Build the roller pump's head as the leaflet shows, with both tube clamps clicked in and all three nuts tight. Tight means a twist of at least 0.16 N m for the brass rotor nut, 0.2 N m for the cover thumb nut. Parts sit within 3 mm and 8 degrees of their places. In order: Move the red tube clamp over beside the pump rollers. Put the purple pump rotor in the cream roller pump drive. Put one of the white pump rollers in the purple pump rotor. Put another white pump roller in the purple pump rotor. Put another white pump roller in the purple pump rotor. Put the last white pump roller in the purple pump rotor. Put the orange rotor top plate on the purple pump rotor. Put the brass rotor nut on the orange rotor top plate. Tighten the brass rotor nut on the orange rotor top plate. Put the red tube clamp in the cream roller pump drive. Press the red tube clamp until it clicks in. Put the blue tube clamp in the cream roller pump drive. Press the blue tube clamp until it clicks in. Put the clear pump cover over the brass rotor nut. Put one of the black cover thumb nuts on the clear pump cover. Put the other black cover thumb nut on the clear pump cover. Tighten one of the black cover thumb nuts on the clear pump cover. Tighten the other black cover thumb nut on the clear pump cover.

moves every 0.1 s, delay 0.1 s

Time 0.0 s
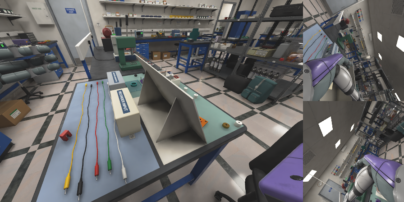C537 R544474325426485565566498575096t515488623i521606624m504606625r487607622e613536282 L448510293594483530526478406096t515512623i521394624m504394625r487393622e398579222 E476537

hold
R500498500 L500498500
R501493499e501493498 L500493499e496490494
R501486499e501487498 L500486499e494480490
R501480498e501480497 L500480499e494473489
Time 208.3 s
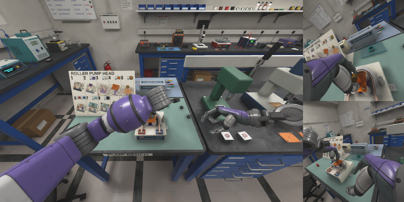C541 R559591313432571482474500597026t515518624i515575625m506544574r490540566e624547229 L499605341500600500540500408021t515473624i524437625m506436625r490460566e441578290 E500541

Lt503474491i498513496m499513495
L500500500500511500500t502479493i498512496m499511495r500500497
L500500500500532500500r500500497e469494497
L499500500500545500500t502483495i498509497m500510496
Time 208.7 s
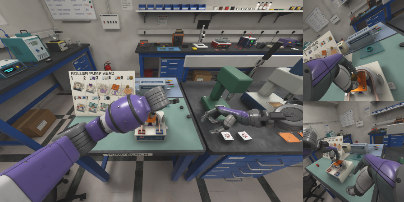C541 R559591313432571482474500597026t515518624i515575625m506544574r490540566e624547230 L499605341500600500529500404016t515469623i524439625m505438625r490460562e440578290 E500541

L499500500500545500500t501483494r500500497
L500500500500539500500t501480493i498511497m501511496
L500500500500533500500t500477492i498513496m501512495r500499497
L500500500500529500500t501476490i498513495m500513494
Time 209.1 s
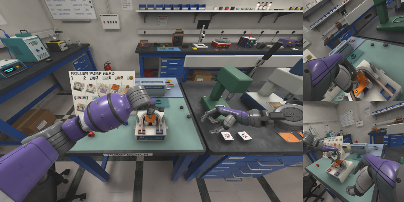C541 R559591313432571482474500597026t515518624i515575625m506544574r490540566e624547230 L499605341499600500470500405016t516469623i524438625m506438625r490460559e425575288 E500541

L500500500500528499500t500479492i498511496m500511495r500499498e483489499
L500500500499527499500t500483494i498509497m500510496r500499498
L500500500500528500500t500484495i498508497m500509496
L500500500500527500500r500499499
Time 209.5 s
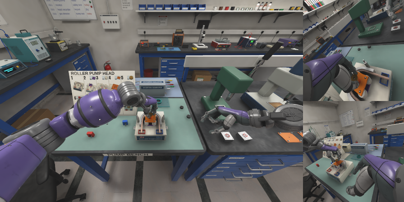C541 R559591312432571482474500597026t515518624i515575625m506544574r490540566e625547229 L499605341500600500434500425016t516470623i524439625m506438625r490458556e418570287 E500541

L500500500500527500500
L500500500500528500500r500499500
L500500500500528500500
L500500500500527500500t500480493i498510497m500510496
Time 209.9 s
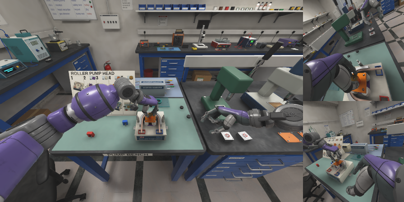C541 R559591312432571482474500597026t515518624i515575625m506544574r490540566e624547229 L499605341500600500408500460017t516470623i524439625m505438625r490457556e417566289 E500541

L500500500500528500500t499482494i499509497m500509496
L500500500500528500500t498483495m500508497
L500500499500528500500t498481493i498510496m500509496
L500500499500524500500t497478492i498511496m501511495
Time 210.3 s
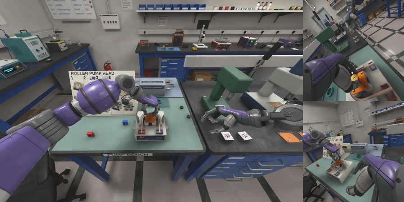C541 R559591312432571482474500597026t515518624i515575625m506544574r490540566e624547229 L499605340500600500400500498016t518470623i524439625m505438625r490457556e422565292 E500541

L500500501500517500500t497475490i498511496m500512494
L500500501500512501500
L500500501501510501500t494476490
L500500501501509500500
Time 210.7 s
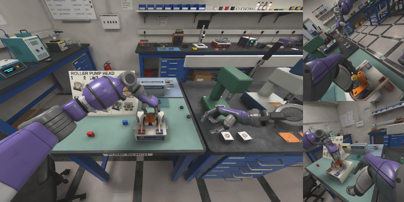C541 R559591313432571482474500597026t515518624i515575625m506544574r490540566e625547230 L499605340500600499401500517015t520469623i524439625m505439624r490457556e426564294 E500541

L500500501500509500500
L500500501500509500500
L501500502500510501500t492477491m501512495
L501500502501510501500
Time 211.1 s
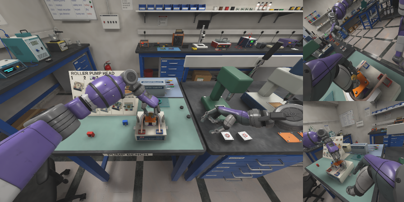C541 R559591313432571482474500597026t515518624i515575625m506544574r490540566e625547230 L498605340501600499405501530014t520468623i524440624m505439624r490457556e429563295 E500541

L501500502501509500500t490478491
L501500502500509500500
L500500501500499500500
Lt489478491m500513494
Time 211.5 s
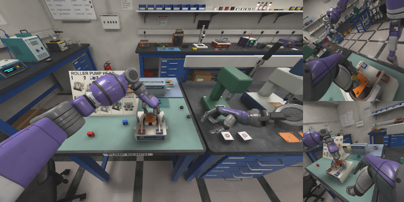C541 R559591313432571482474500597026t515518624i515575625m506544574r490540566e625547230 L498605340501600499408501539014t520468623i524440624m505438625r490457556e432562297 E500541

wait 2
Lt489478491i498509497
L500500501500500500500
Lt488478490i498508497
hold
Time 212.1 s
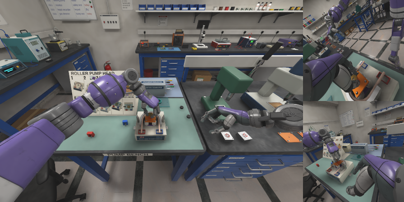C541 R559591313432571482474500597026t515518624i515575625m506544574r490540566e625547230 L498605340501600499407501537014t519468623i524441624m505438625r490457556e431563296 E500541

hold
Lt491479491
Lt494490497i500503499m501507497
Lt501500500i500499500m500501500
Lt500501500i500499500m500499500
Lt499501500i500498500m500498500
Lt498502500i500498500m500498500
Lt498503500i500497500m500497500
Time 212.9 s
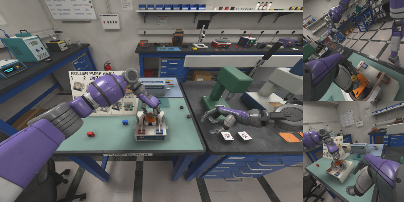C541 R559591313432571482474500597026t515518624i515575625m506544574r490540566e624547230 L498605340501600499407501537018t520471623i524439624m505436625r490457556e431563296 E500541

Lt497507500i500491500m500493500r500502504
Lt496508501i500489501m501494500r500503506
Lt497505501i500492501r500503507
Li500498501r500501506
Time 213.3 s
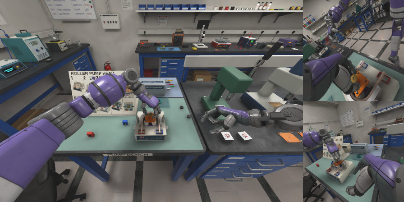C541 R559591312432571482474500597026t515518624i515575625m506544574r490540566e624547229 L498605340501600500407501537031t517476624i524431625m505430625r490459559e431563296 E500541

Lr500500504
Lt500499500i500501500
Lr500500501
Lr500500501
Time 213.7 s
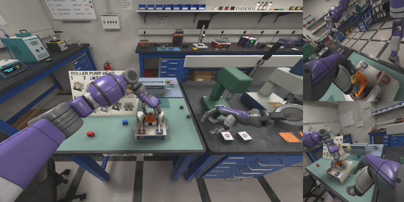C541 R559591312432571482474500597026t515518624i515575625m506544574r490540566e624547229 L498605340501600500407501537034t515478624i524429625m506429625r490460566e431563296 E500541

hold
L500500500500501500500
L501500500500502500500
L501500501500489501500
L501500502500467501500i500501500
L500500502500450500500t500495500i500505500m500505500
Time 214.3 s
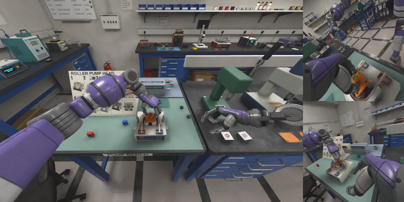C541 R559591312432571482474500597026t515518624i515575625m506544574r490540566e624547229 L498605340500600500404500527034t515478624i524429625m506429625r490460566e430563296 E500541

L500500501500445499500
L501499501500459499500i500505500
L501499501500480499500t500496500i500506500m501505500
Lt499496500m501505500
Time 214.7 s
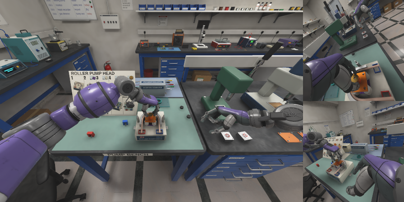C541 R559591313432571482474500597026t515518624i515575625m506544574r490540566e625547230 L499605341500600500407500463025t515474624i524434626m506434625r490460566e419567289 E500541

Lt500501500i500506500m500505500
L500500500500505500500i500501500m500505500
L501500500500513500500m500505500
L500500500500518500500m500505500
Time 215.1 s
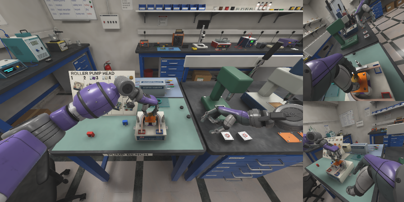C541 R559591312432571482474500597026t515518624i515575625m506544574r490540566e624547229 L499605341500600500406500466021t515474625i524437626m506439625r490460566e418567289 E500541

L500500500500519500500t500491498i499506498m500502498
L500500499500520500500t501482496i498511497m499506497r500500497
L499500499500520500500t502475492i498514495m499509494
L500500499500519500500t501479494i498513496m499508496r500500497
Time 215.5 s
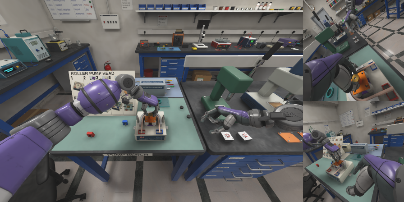C541 R559591312432571482474500597026t515518624i515575625m506544574r490540566e624547229 L499605341501600500400500494017t516472624i524438626m506441625r490460565e422566291 E500541

L500500499500519500500t500479493i498514495m500509495r500500497e512493508
L500500499500519500500t499477492i497515495m500510496
L500500499500520500500t498474490i497517494m500511495r500500497
L500500498500517500500t497473489i497518493r500499497
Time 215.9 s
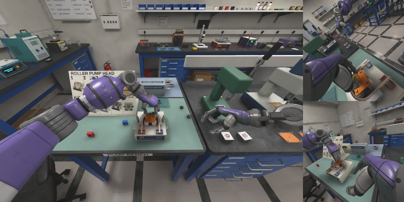C541 R559591312432571482474500597026t515518624i515575625m506544574r490540566e624547229 L499605341501600500402501520016t520471624i524438626m505443624r490460561e427564294 E500541

L500500498500512501500t496473489i497519493
L500500497500508501500t502473490i496521493r500499497
L500500497500507501500
L499500497500507500500
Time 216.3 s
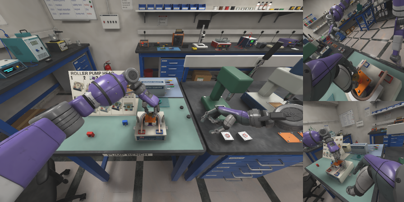C541 R559591312432571482474500597026t515518624i515575625m506544574r490540566e624547229 L499605342501600500407501536012t514469624i525438626m505446623r490459558e432562296 E500541

L499500497500507500500i495521491m501506497r500499499
L499500497500507501500
L499500497499507501500
L499500497499507501500
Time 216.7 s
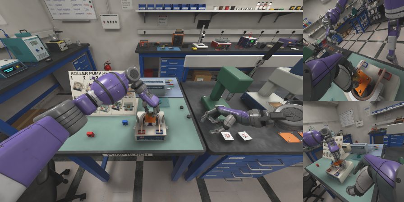C541 R559591312432571482474500597026t515518624i515575625m506544574r490540566e624547229 L499605342501600500410501544012t515469624i523437626m505447623r490458556e434561297 E500541

L498500497500507501500i497523491m500504498r500499499
L498500496500507501500
L498500496500507501500
L498500497500510501500
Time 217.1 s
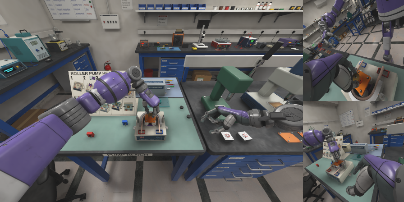C541 R559591312432571482474500597026t515518624i515575625m506544574r490540566e624547229 L499605342501600500415501552012t516469624i524437626m505448623r490457555e437560298 E500541

L498500497500515501500
L498500497500514501500t499473489m501502499
hold
L499500499500498500500
